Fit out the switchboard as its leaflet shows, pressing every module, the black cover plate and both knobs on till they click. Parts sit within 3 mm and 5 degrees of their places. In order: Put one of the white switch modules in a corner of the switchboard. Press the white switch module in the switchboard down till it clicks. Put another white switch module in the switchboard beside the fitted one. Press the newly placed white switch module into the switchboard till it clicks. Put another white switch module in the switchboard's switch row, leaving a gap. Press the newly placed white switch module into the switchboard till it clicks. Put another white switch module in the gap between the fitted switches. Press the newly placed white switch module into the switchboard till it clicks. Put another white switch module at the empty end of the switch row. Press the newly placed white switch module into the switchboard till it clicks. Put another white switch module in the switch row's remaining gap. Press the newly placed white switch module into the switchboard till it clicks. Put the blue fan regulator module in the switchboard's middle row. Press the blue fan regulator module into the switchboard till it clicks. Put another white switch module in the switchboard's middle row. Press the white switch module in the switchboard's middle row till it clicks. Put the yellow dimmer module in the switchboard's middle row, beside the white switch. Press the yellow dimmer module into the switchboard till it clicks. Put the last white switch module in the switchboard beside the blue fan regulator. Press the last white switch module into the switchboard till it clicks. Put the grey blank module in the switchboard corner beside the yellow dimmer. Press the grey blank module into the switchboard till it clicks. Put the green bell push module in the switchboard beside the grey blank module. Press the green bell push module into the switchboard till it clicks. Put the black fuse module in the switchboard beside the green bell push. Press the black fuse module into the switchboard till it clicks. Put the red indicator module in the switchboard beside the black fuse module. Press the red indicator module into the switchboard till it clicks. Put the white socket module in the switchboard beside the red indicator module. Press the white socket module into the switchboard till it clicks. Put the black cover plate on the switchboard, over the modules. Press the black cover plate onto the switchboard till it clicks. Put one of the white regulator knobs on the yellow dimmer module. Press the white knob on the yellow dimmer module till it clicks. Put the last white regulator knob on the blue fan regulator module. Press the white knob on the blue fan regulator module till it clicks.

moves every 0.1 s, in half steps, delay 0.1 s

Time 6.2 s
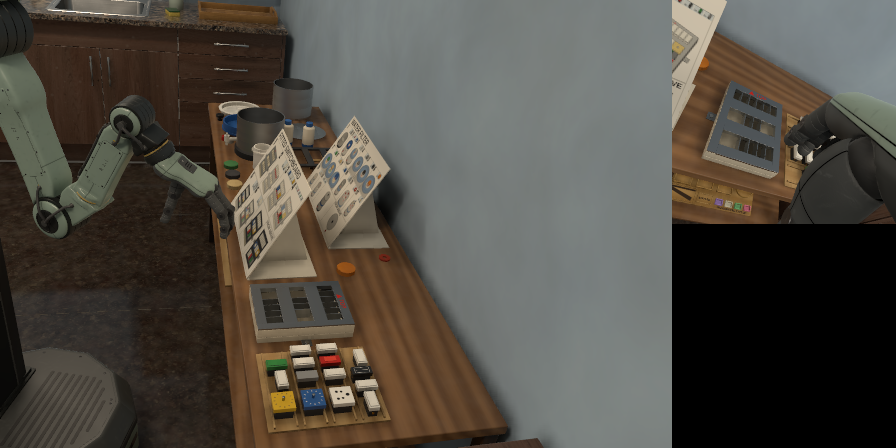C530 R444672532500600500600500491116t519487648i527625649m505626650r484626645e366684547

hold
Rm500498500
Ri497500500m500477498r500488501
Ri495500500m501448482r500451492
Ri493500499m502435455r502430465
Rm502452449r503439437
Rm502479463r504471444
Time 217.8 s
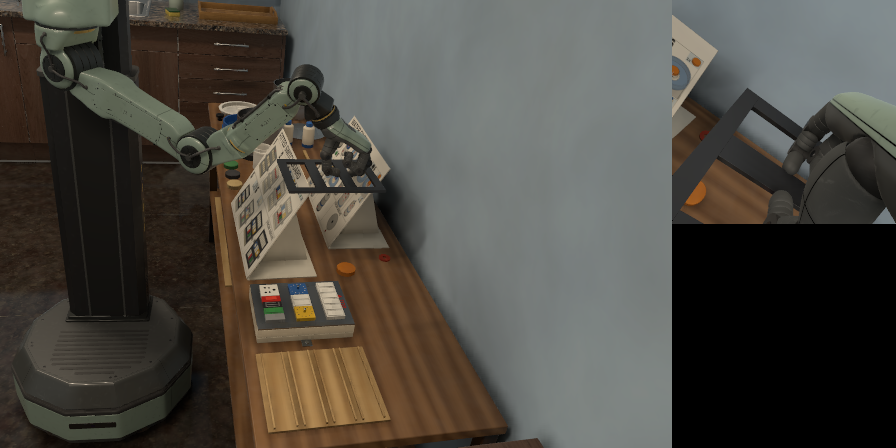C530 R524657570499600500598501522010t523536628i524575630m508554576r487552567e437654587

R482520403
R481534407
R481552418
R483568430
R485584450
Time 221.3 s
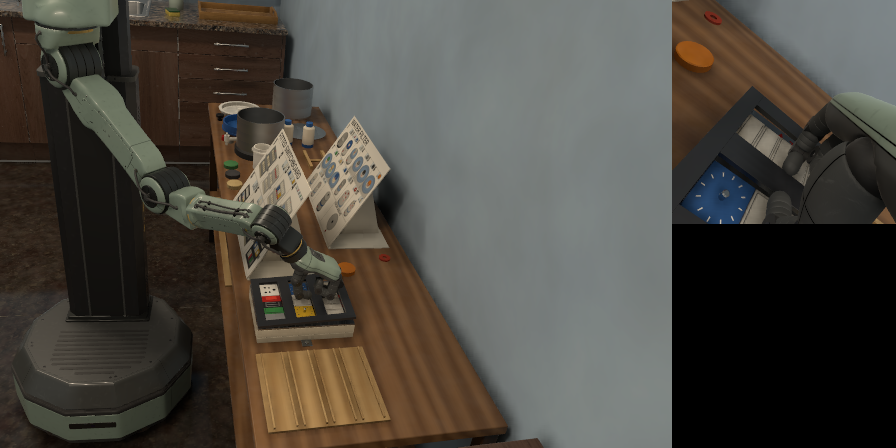C530 R515723539503600501597497524011t524535629i524576631m508554576r487552567e417678576

R500496500i500501500
R500494500t499497500i499504500m500499504r500498504
R500490500t499493500i499508500m500498508r500497507
R498482501t499491500i499510500m500498509r500497508
R496476499t498489502i498511501m500500508r500499507
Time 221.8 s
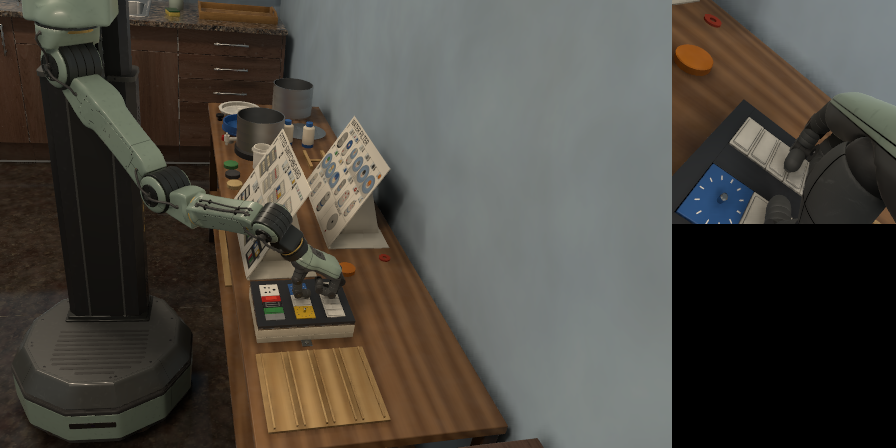C530 R516721539502600501597498524018t523530629i523582631m508552582r487549573e417678576

R475476494499502503500t497490507i497510506m500500506r500500505
R454482490499504504500t497494506i498507506
R457500491501504502500t497497504r500500502
R468518494
R484526497
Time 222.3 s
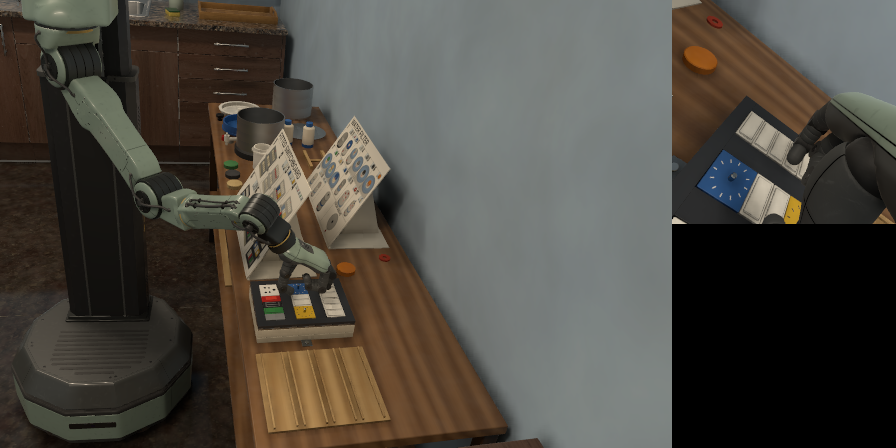C530 R507718537501600500598499522036t519518636i521594637m508552589r487548579e413682576

R496522499
R500516500t502500500
R500514500
hold
hold
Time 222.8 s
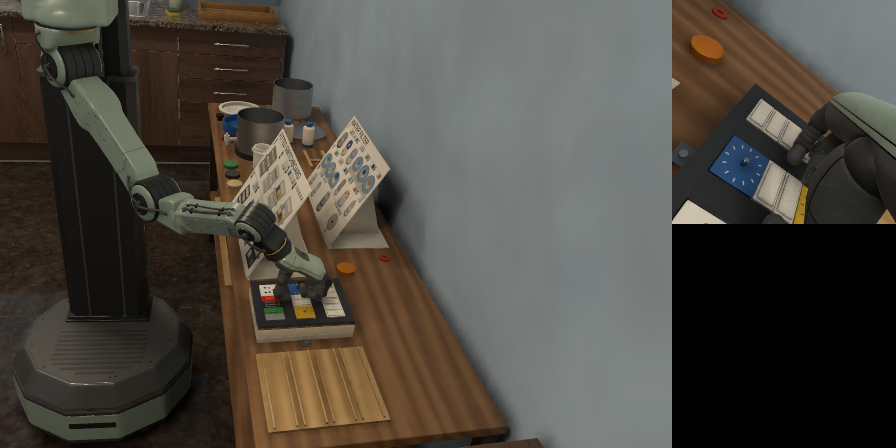C530 R506722537501600500598499522035t519519635i521594637m508552589r487548579e411685577

hold
R498512501t502500500
R498518501500500500500
R500526500t502499500
R501530502t502499501
R501532502
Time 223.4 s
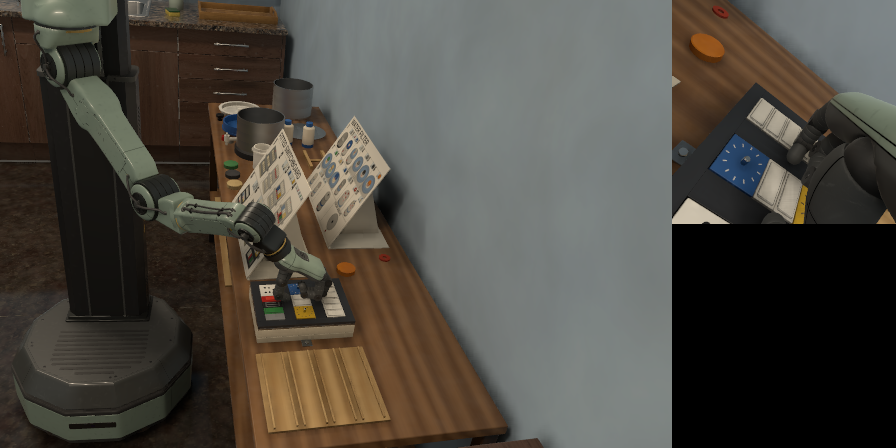C530 R506723537501600500597499522035t520519634i521594636m508552589r487548579e411685577

Ri499500501
hold
Rt502499502
hold
R498520501e495500504
R498506501t503499502e493486504
R499486503t503499502e495470504
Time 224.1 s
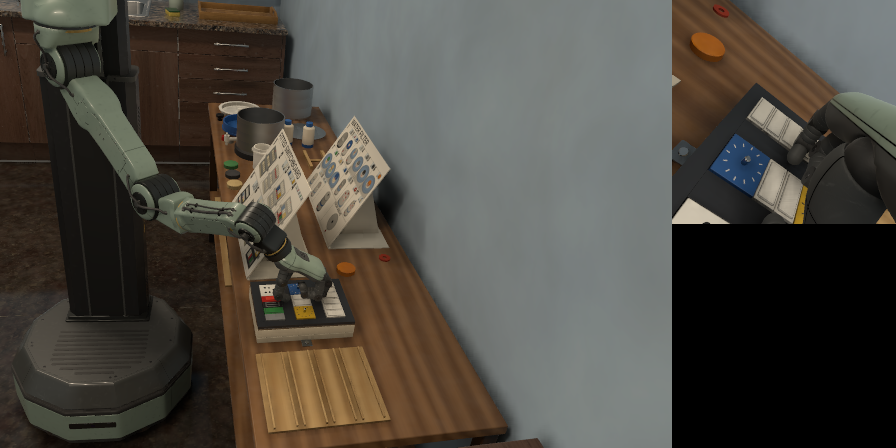C530 R506723537501600500597499522036t520519635i520594636m508552589r487548579e411684577

R499462503i499500501e498460501
R500444500t500501500i500499500e500456500
R500452500t498501499i500500499e500458500
R500460500e500460500
R500464500e500460500
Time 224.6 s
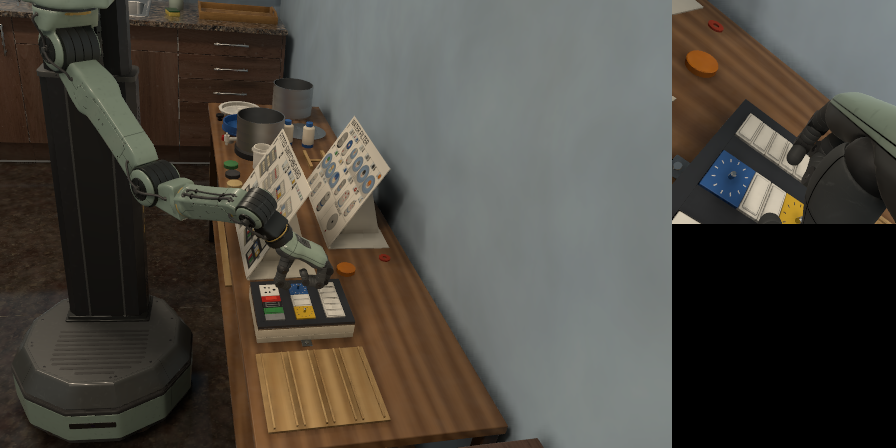C530 R506713537501600500598499522036t522518636i520593637m508552589r487548579e411674577

R500460500e500460500
R498466501e500462500
R500480500e498470501
hold
hold
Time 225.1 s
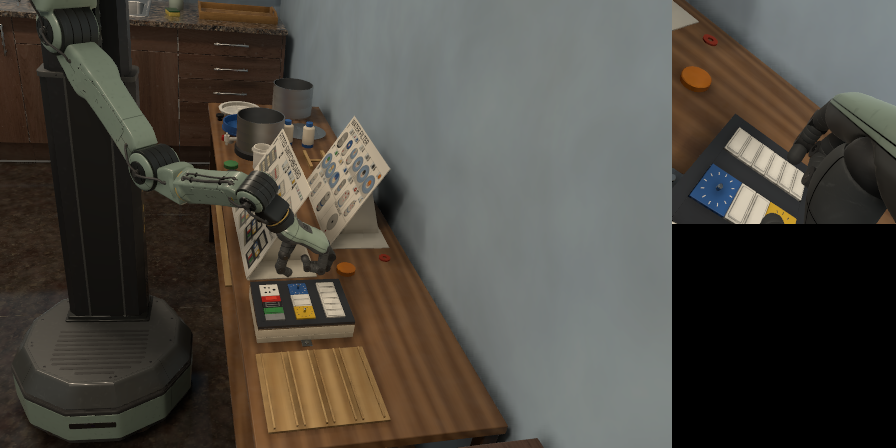C530 R506704537501600500598499522036t520519636i520594636m508552589r487548579e411663577

hold
hold
hold
Ri500501502
Rt501494506i499508508
Rt503483512i498519513
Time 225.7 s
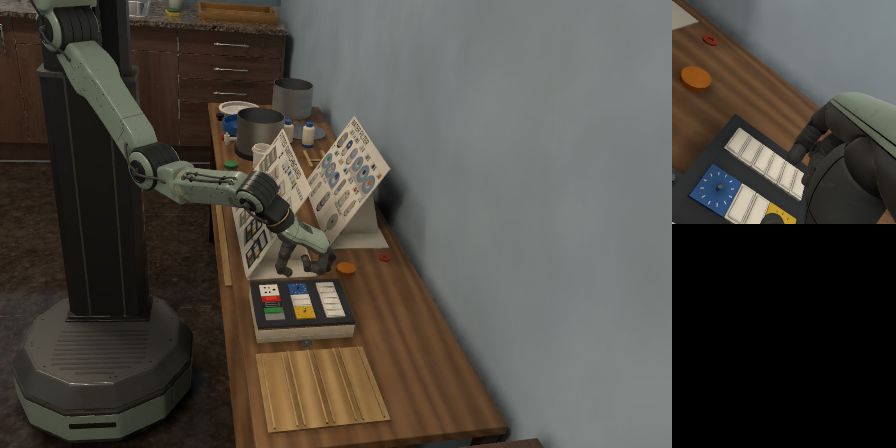C530 R506704537501600500598499522036t520518636i520595638m508552589r487548579e411663577

Rt499474512i499526510
Rt497476505i501521503
Rt499486500
Rt499494498
hold
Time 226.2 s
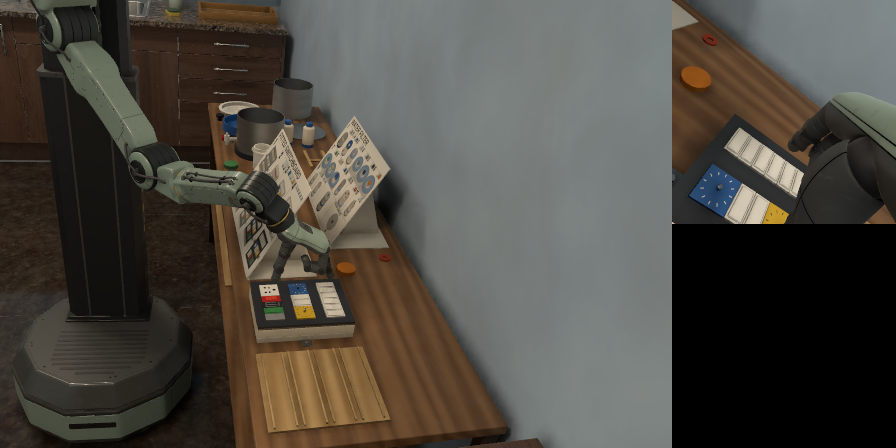C530 R506704537501600500598499522079t520489648i520621650m508552589r487548579e411663577

hold
Rt500499500
hold
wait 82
R480498515496504499500t500507501i499500500
R460498530493508498500t500510501i499496500
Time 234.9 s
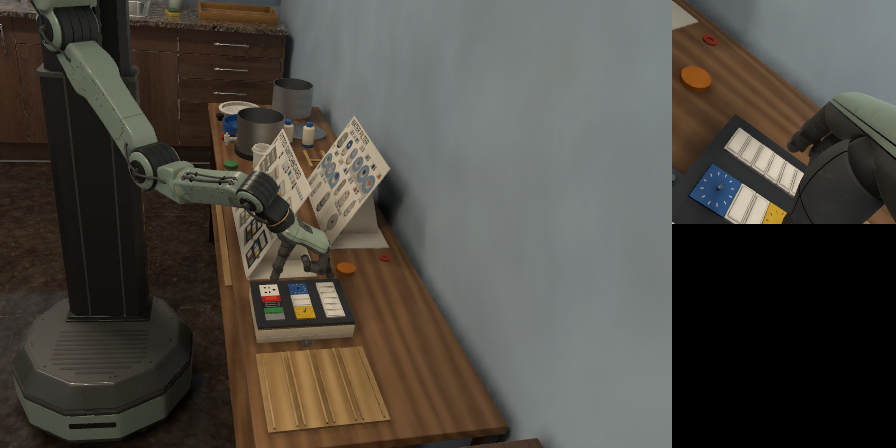C530 R506704537501600500598499522080t520487647i520620650m508552589r487548579e411663577

R448498541491510499500t500513501i500493500
R444496546491510499500t500511501i500491500
R441500549491510499500t500511500i500491499
R436502555489510499500t500511500i500490500
R429502560489508499500t500512500i500489500
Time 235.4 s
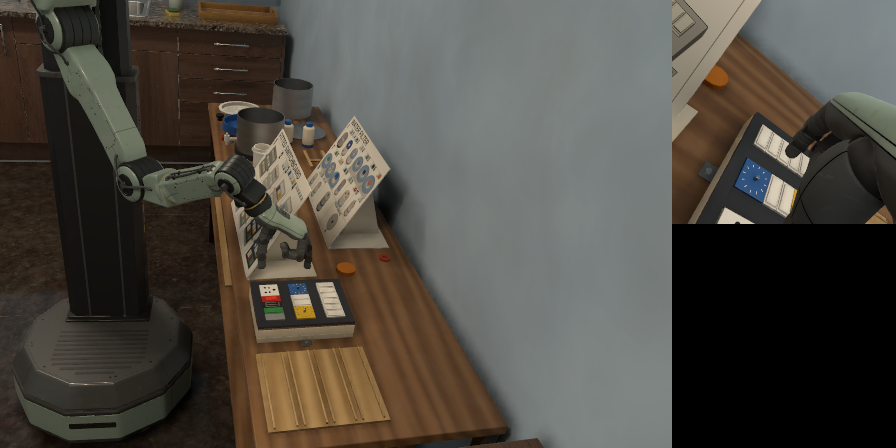C530 R494703546503600493599498514061t520502649i520611650m508552589r487548579e398680590

R426502563489506499500t500512500i500489500
R424502563489504499500t500510500i500489500
R426502563489502499500t500509500i500489500
R429502564490500501500t500509500i500490500
R427502565490500501500t500502500i500495500
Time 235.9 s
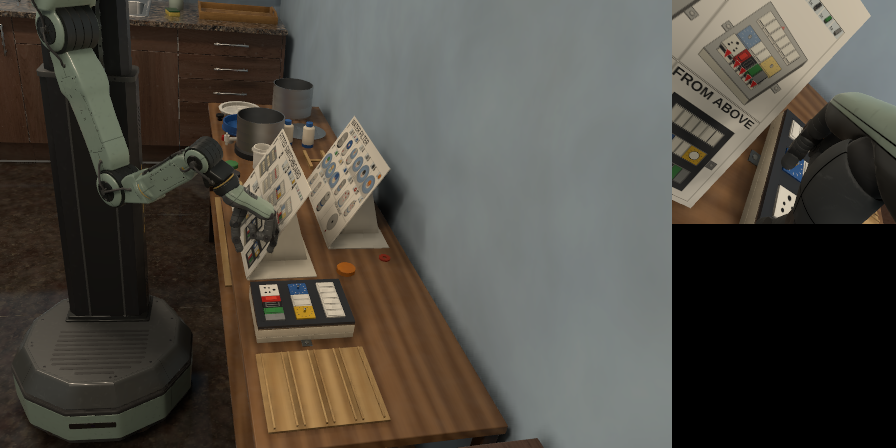C530 R473704564504598480600497508034t520520649i520592650m508552589r487548579e379694606

R427500565490500501500t500502500i500496500
R429498564490500501500t500499500i500499500
R429496566490500501500t500505499i501493499m500500499r500500499
R429496566489502499500t500501500i500499500m500500501r500500501
R429500566489506499500t500503500i500498500m500501500r500500501
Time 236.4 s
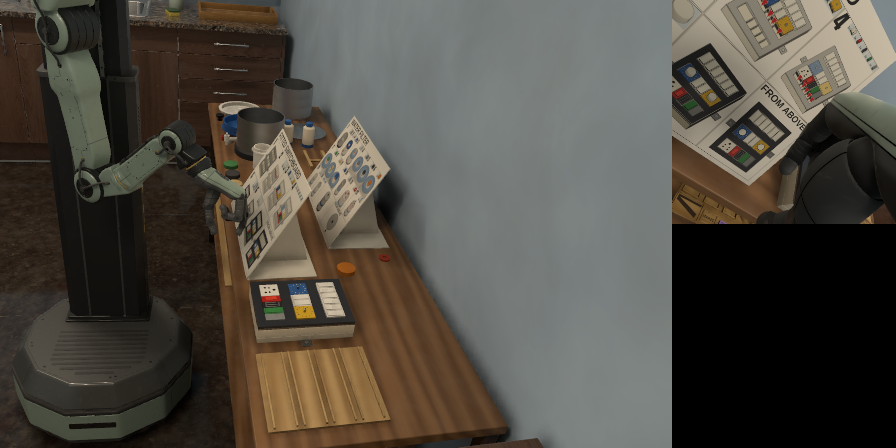C530 R453704581505595470600498508026t520524649i520586650m508552589r487548579e358700621

R429506566490508501500t500501500i499502500m500501501r500500501
R434510560490506501500
R448516545492506501500
R464518531496504499500
R484510514498502501500
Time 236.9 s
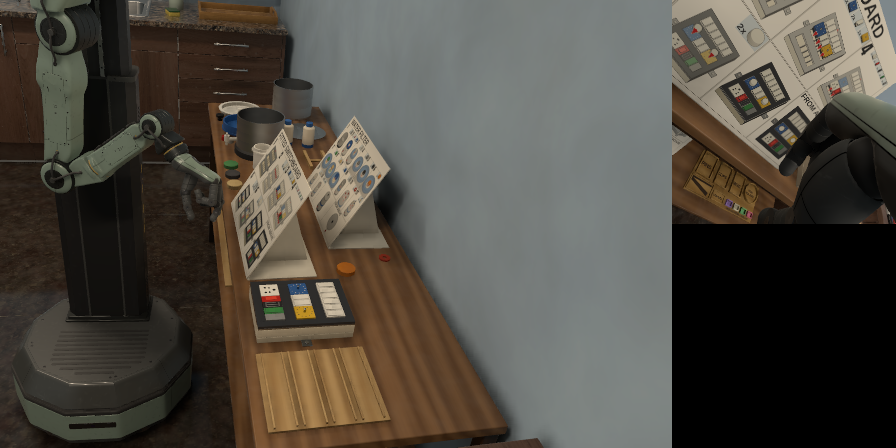C530 R435705597503592460600498502023t520527648i520585650m508553589r487548580e333699628

hold
R500500500
R500500500500500500500
hold
hold
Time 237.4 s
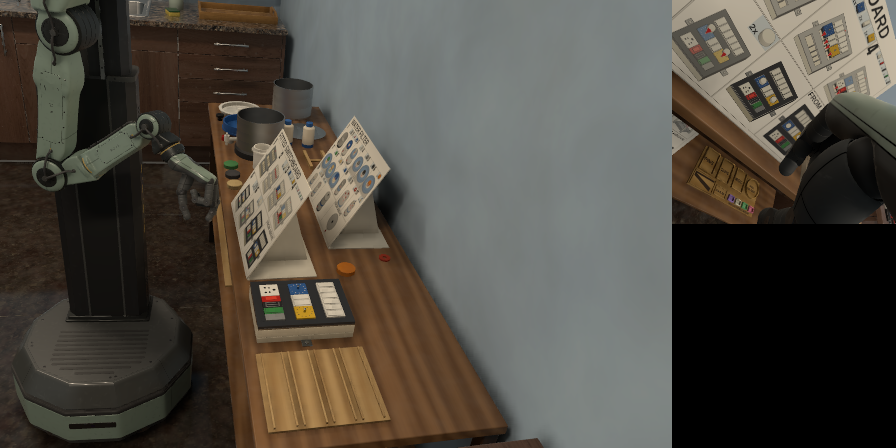C530 R433707599503591459600497501023t520527648i520585650m508553590r487548580e329698628

hold
B500500504
B500500512
B500500520
R501500502 B500500527
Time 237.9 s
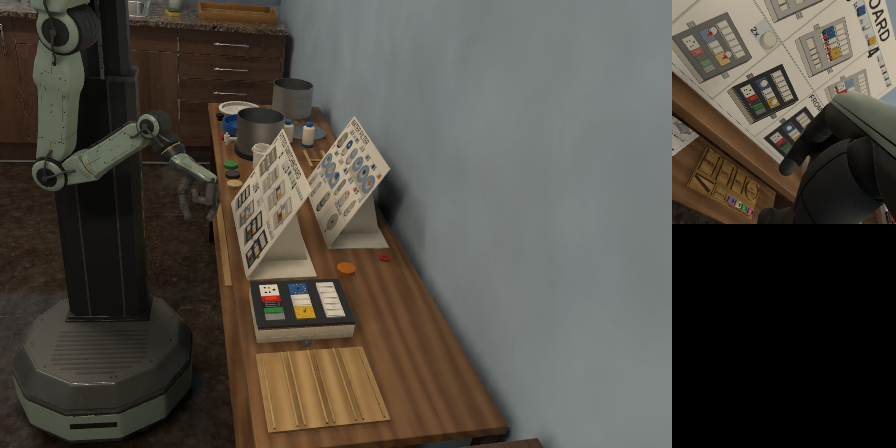C530 R433707600503591459600497502023t520527648i520585650m508553590r487548580e329698628

B500500534
B500500541
B500500547
B500500552
B500500556
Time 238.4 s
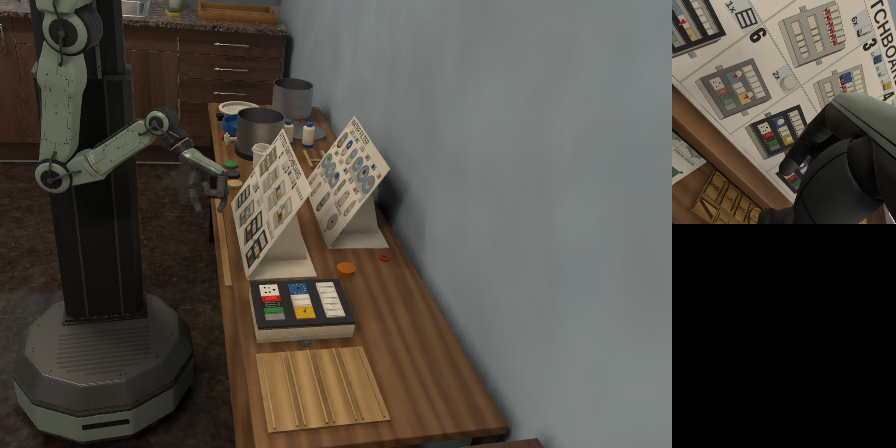C530 R439707613509591460599497516023t520527648i520585650m508553590r487548580e331698626

B500500560
R500500502 B500500563
B500500565
B500500566
B500500566
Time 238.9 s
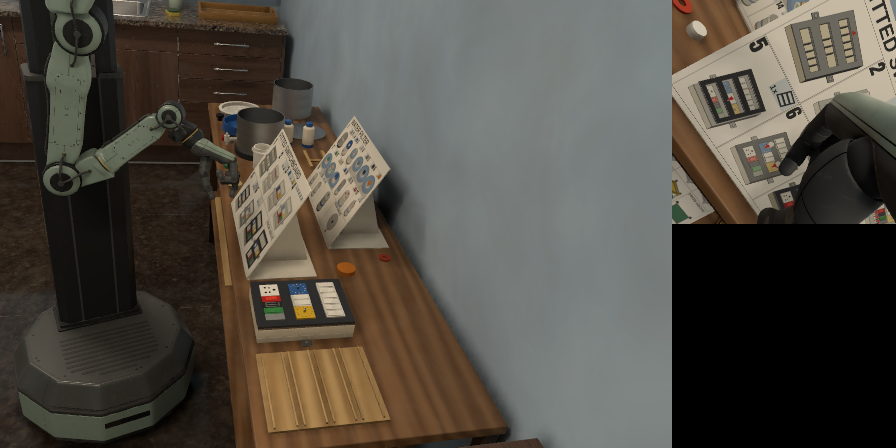C530 R444707636518591463592498539023t520527648i520585650m508553590r487548580e336698623

B500500565
B500500564
B500500562
B500500558
B500500553
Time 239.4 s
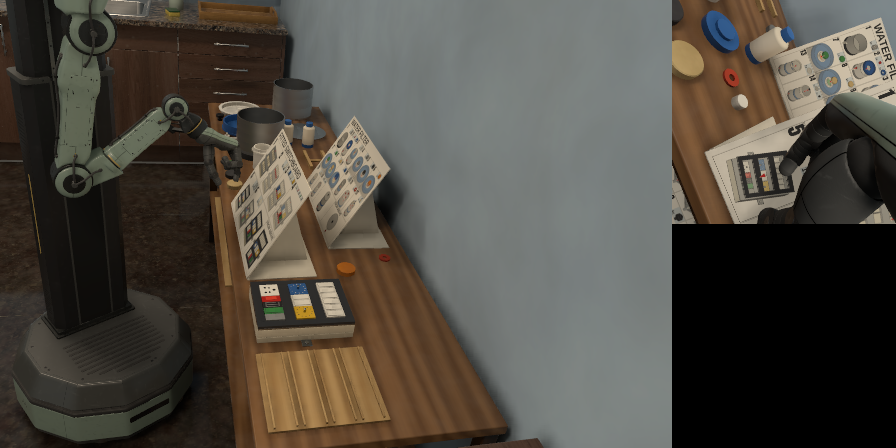C530 R443707661527591469580498561023t520527648i520585650m508553590r487548580e342698621

B500500548
B500500543
R501500498 B500500537
B500500530
B500500523
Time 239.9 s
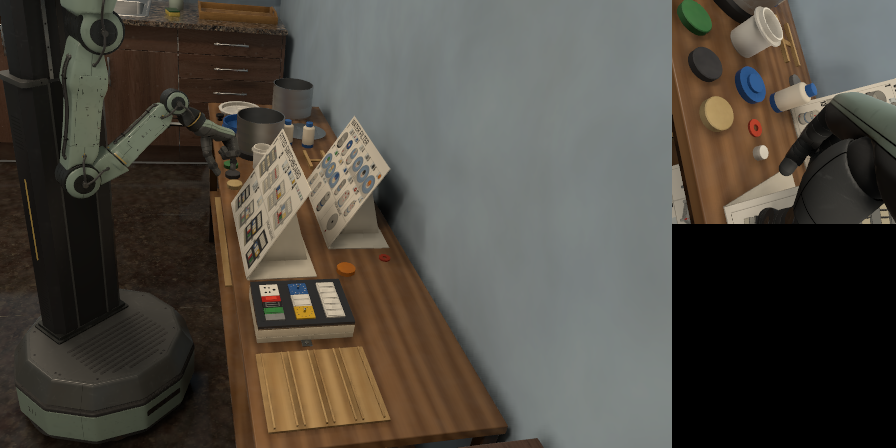C530 R439707678532591474567498574023t520527648i520585650m508553590r487548580e346698621

B500500515
R499500497 B500500508
hold
R500500500
hold
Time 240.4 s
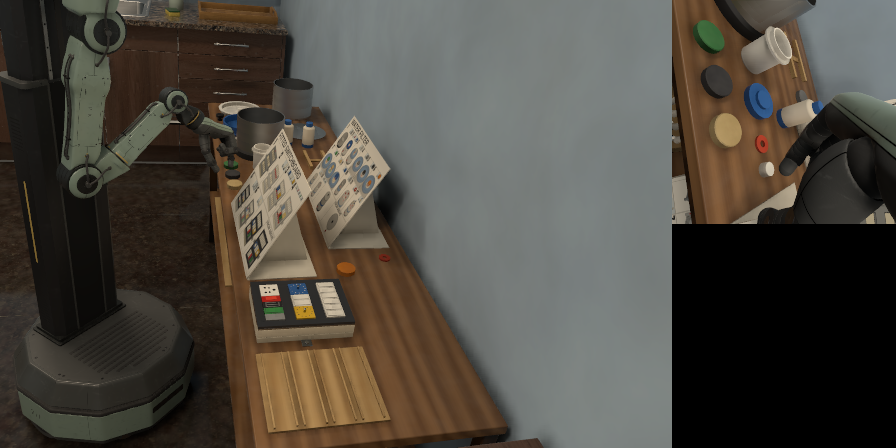C530 R437707682533591476563498577023t520527648i520585650m508553590r487548580e347698621

hold
R503500502
R524500510500504500500
R551500520500510500500
R572504528500514500500
R581510533500516500500
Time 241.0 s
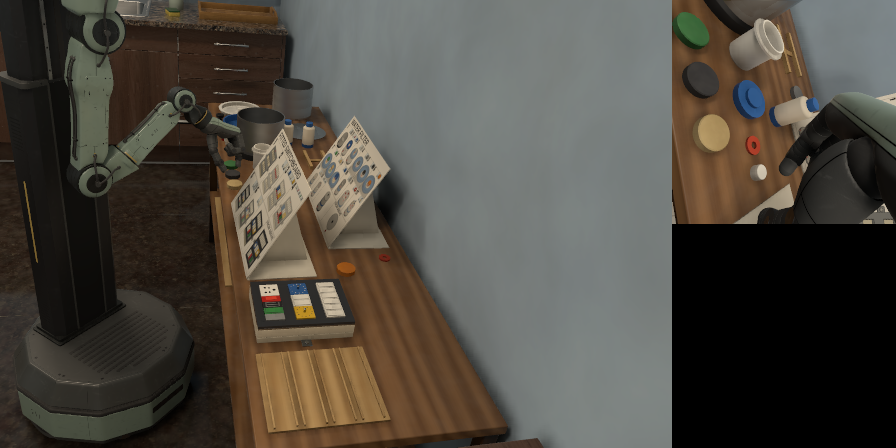C530 R444707685532591474567498574023t520527648i520585650m508553590r487548580e352700626

R579520532500516500500
R572534528501514498500
R555550522501514498500
R536560515501512498500
R516556508501508498500
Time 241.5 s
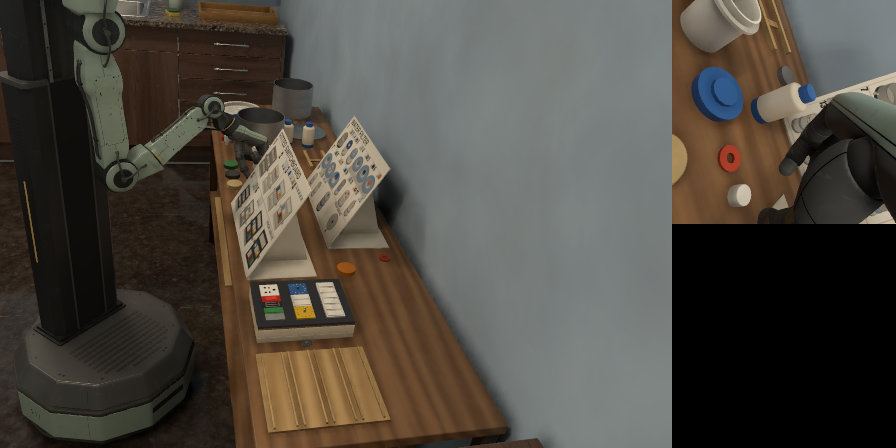C530 R463716693527591470578498563023t520527648i520585650m508553590r487548580e367700638

R503546502501504498500
R500526500
hold
hold
hold
R502512497
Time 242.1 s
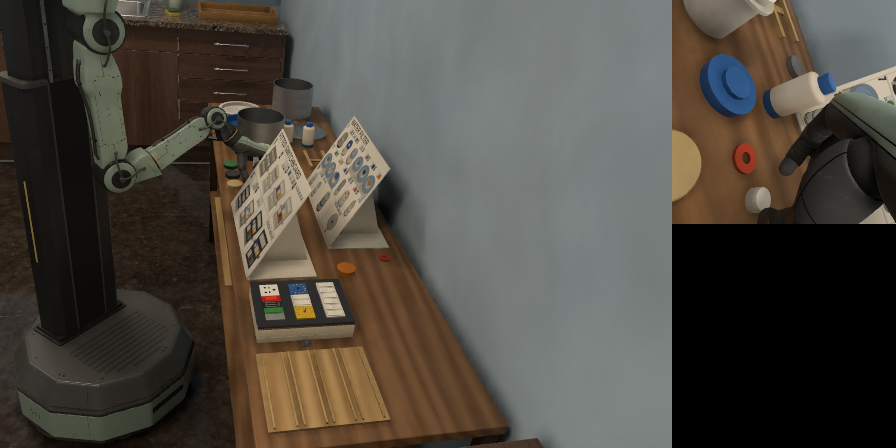C530 R465724693526591469579498561023t520527648i520585650m508553590r487548580e366700637

R504524493
R505528491
R505524491
R504520493
R502516497
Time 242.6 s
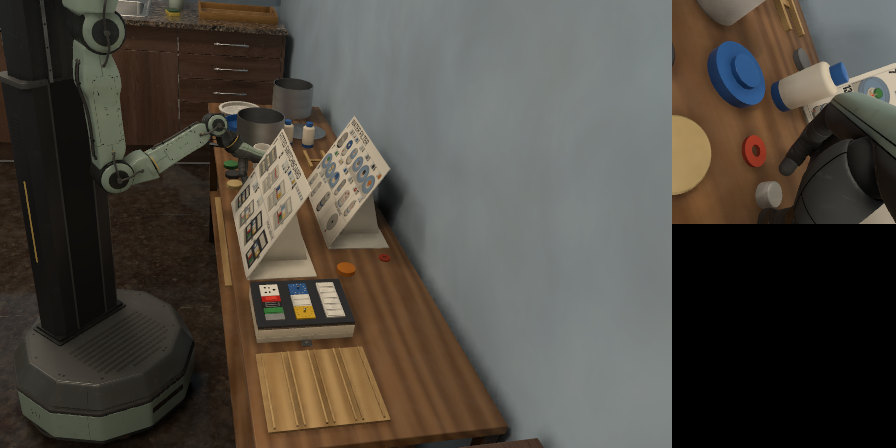C530 R466730692526591469579498561023t520527648i520585650m508553590r487548580e364700636

hold
hold
Rt500501500i500499500
R501502498t500504500i500496500
hold
Ri500496500
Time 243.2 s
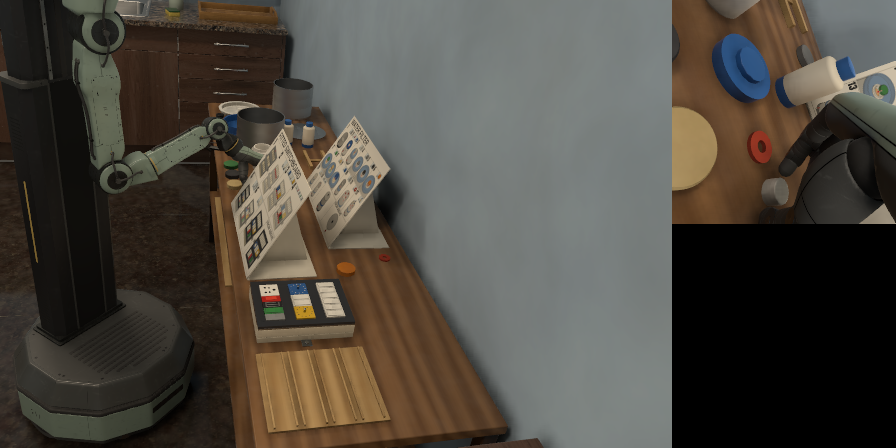C530 R466732691526591469579498561021t519528648i520583650m508553590r487548580e364700636

Rt500504500i500496500
Ri501496500
R502500501501500498500t501504500i501496500
Rt501504500i500496500
Rt501504500i500496500
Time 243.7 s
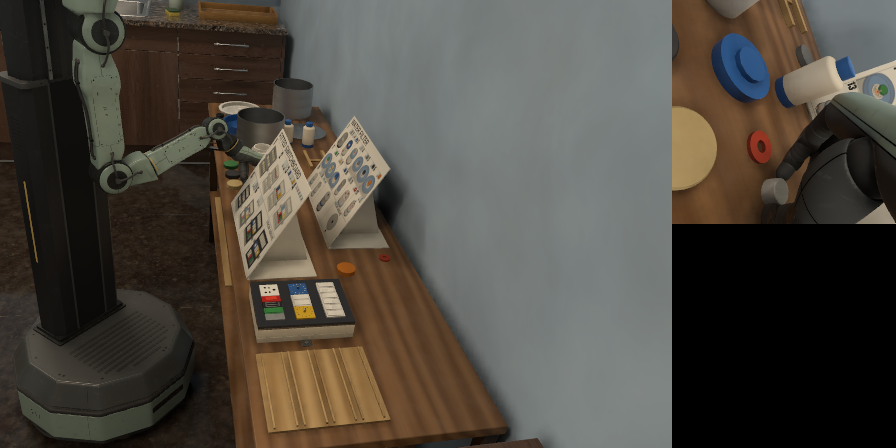C530 R466732691527591469579497561014t519533648i521578650m508553590r487548580e364700636

Rt501504500i500496500
Rt501502499i500498499
R499502502t501509497i501491497m500500497r500500497
Rt502516496i503484495m500499496r500500496
R500500500t502513497i502489497
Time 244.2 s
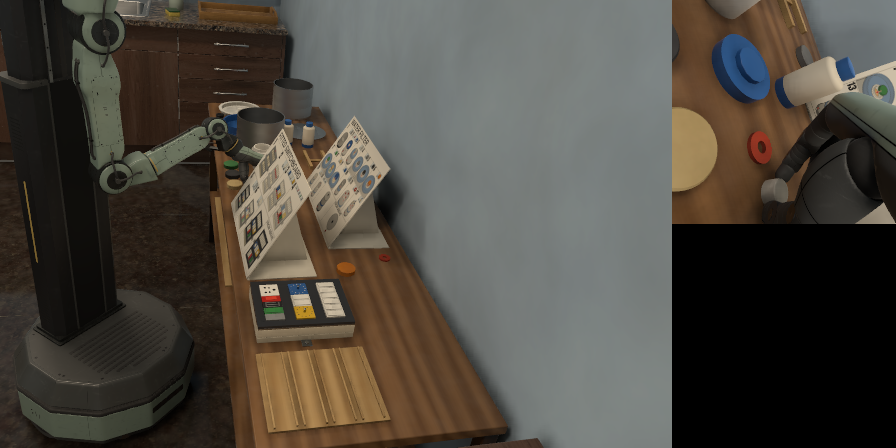C530 R466732691527591469579497561010t519535648i521575649m508553588r487548579e364700636

R500496500t502507499i501494499m500500496r500500496
R500472500m500500496
R496446500m500500496r500500497
R474436500500498500500t501508498i501492498m500500496r500501497
R450434502499496502500m500500496r500501497
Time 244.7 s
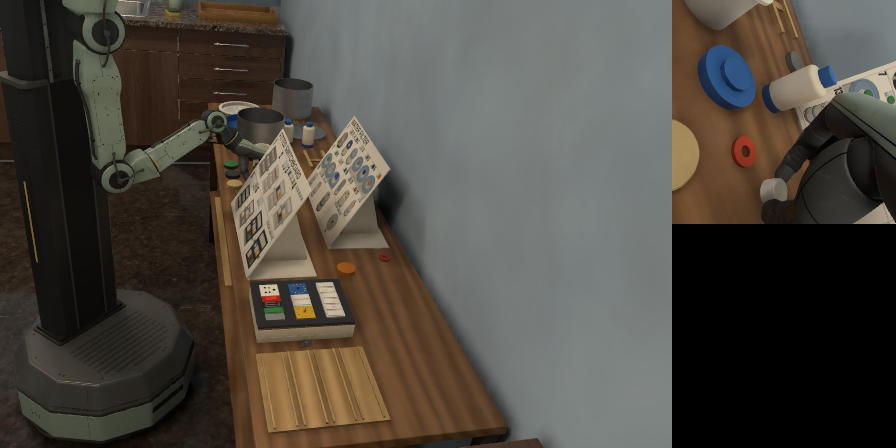C530 R465724691527591470579497561010t520535648i521575650m508552582r487549573e365700636

R438436495499500502500m500500496r500501497
R438438483500508500500t500509498i501490497m500500497r500501497
R445444464500518500500t501511497i502489496m500501497r500501497
R456450445499526502500t501513497i502487496
R473464429499532502500t501516495i502486495m500501499r500502498
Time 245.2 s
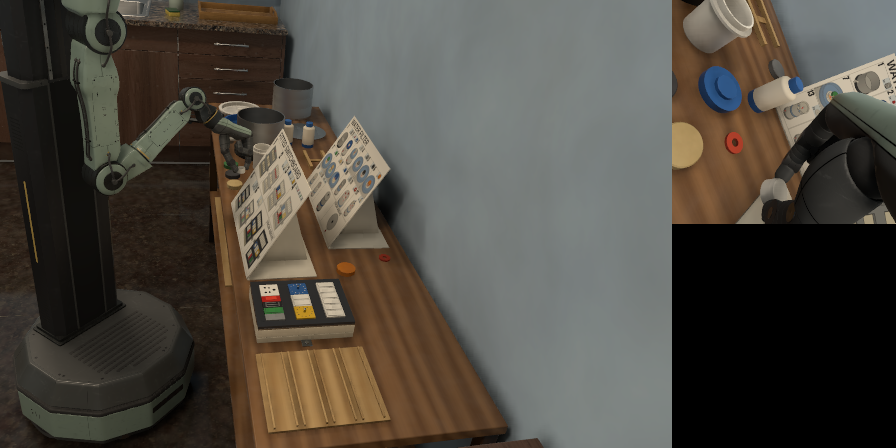C530 R449707686526591468583496555010t519535648i521574649m509553577r487550568e361700633

R486476419499534502500t502517495i502484495
R498486412498534503500
R504492409499532502500t503518495i503483495
R510496410497530501500t502518495
R514498408497526501500
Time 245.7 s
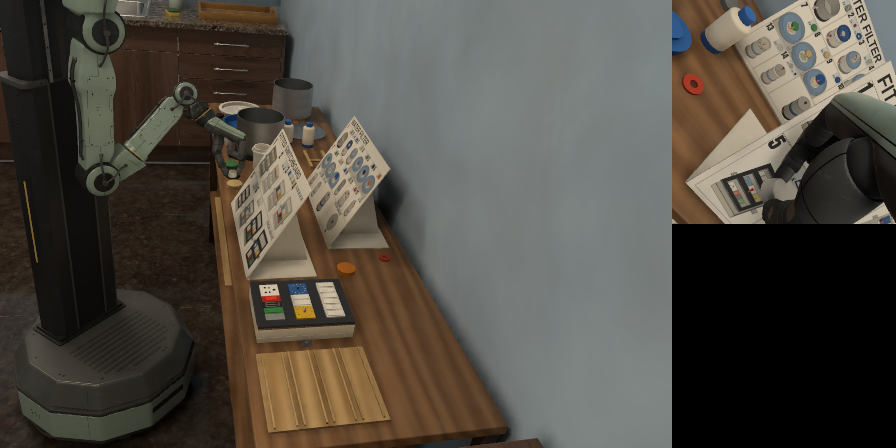C530 R447702663514592463596497528009t519536648i521574650m509554576r487552567e356700630

R517500407497522501500
R518502405498520499500
R519502408498518499500
R519502408496514500500
R521504408496510500500
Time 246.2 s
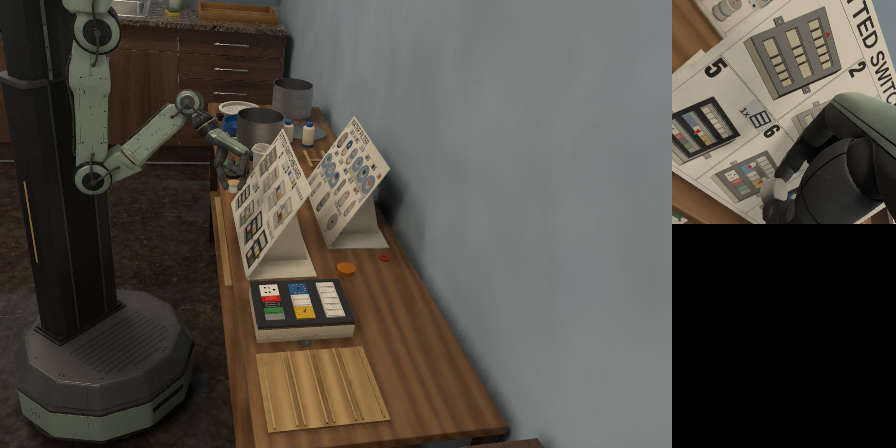C530 R451702637506592461600497509009t519536648i521574650m509554576r487552567e352700631

R521504408498508499500
R520502409498506499500
R521500412498504499500
R521500412
R520500409498498499500
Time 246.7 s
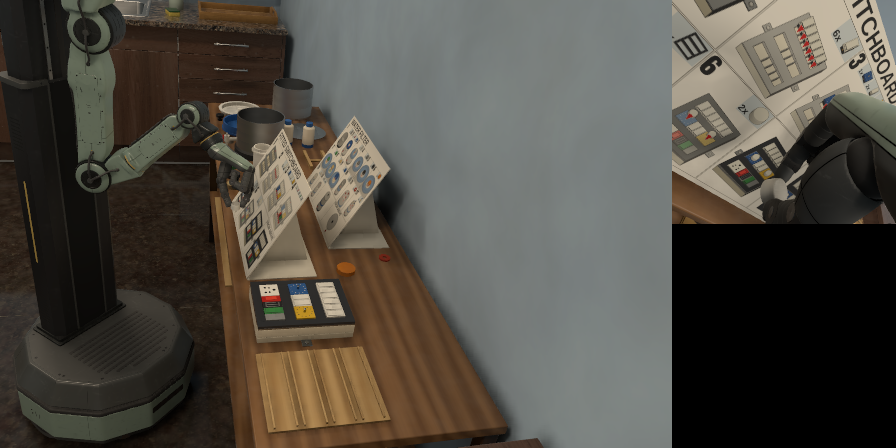C530 R456702613504592460600498504009t519536648i521574650m509554576r487552567e355700635

R521500408498496499500
R523498409498496499500
R522498410497494501500
R524500411497492501500
R526500411498490499500
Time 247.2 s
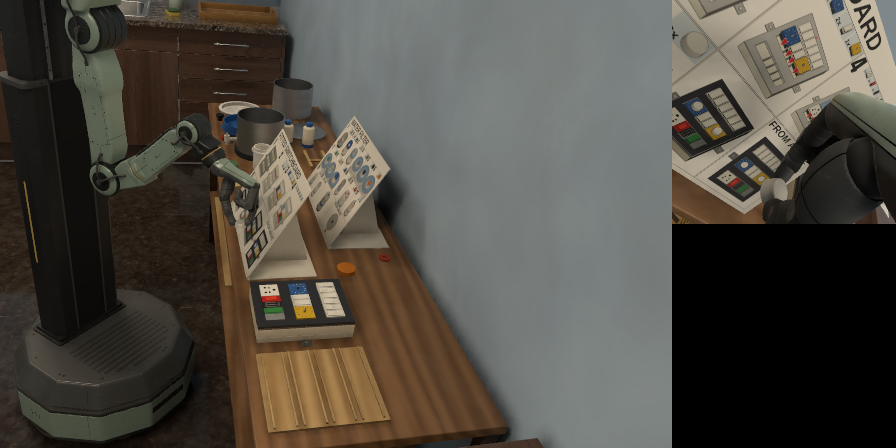C530 R463702587506592460600498509009t519536648i521574650m509554576r487552567e366700633

R526498411498488499500
R528498412498488499500t503517495
R532500414500490500500
R535500416500490500500
R538502418498488499500
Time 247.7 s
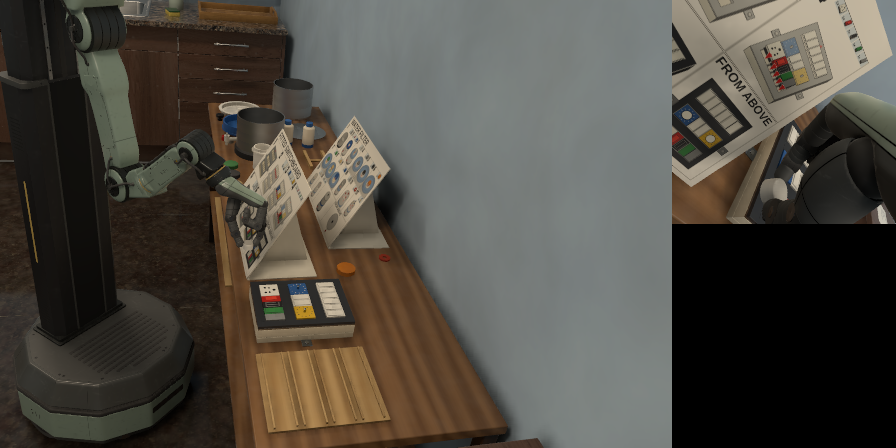C530 R471702563510592461598497520009t519536648i521574650m509554576r487552567e380698621

R542506420498490499500
R547508423498492499500
R554510427
R558512432500498500500
R564516438
